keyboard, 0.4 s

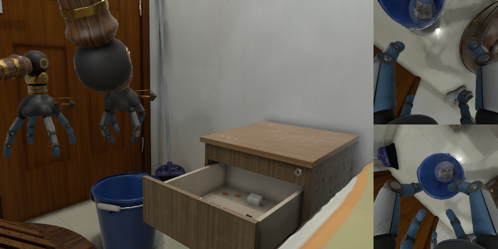R -226 248 1077, 0 96 27, -71 19 -68, 91, tips 0 -55 179, 55 0 179, 0 55 179, -55 0 179. L -502 283 1015, 0 100 0, 72 0 -69, 195, tips 0 110 179, 110 0 179, 0 -110 179, -110 0 179. Camera 734, 0 20 98, 100 -1 0

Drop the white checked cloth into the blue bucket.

R> r2 x1
